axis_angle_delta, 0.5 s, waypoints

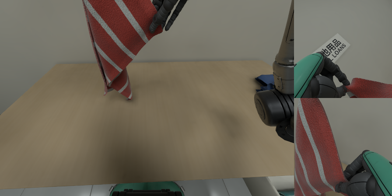R 482 -14 1137, 6 54 -84, 93 26 24, 0, tips 14 39 126, 19 53 126, 4 51 127, -12 47 122, -27 49 109. L 524 129 1340, 55 -41 -73, -41 62 -66, 0, tips 8 -43 122, 19 -50 124, 7 -45 63, -10 -43 56, -22 -42 51. Base. Head 0 35. Camera 189 0 1196, 66 0 -75, 0 -100 0

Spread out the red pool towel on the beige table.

right position: 1.6 -4.8 3.4; rotation: -0.60 -0.76 -0.25 13.3; thumb: 0.3 2.5 -0.9; index: 0.0 -1.5 -0.5; middle: 0.0 -0.8 -0.4; ring: 0.0 0.0 0.0; little: 0.0 0.1 0.0
left position: 0.8 0.0 -0.5; rotation: 0.04 0.08 1.00 11.6; thumb: 0.9 -1.6 -0.6; index: 0.1 1.6 -0.8; middle: 0.0 0.0 0.0; ring: 0.0 0.0 0.0; little: 0.0 0.0 0.0
base: 0.0 0.0 0.0
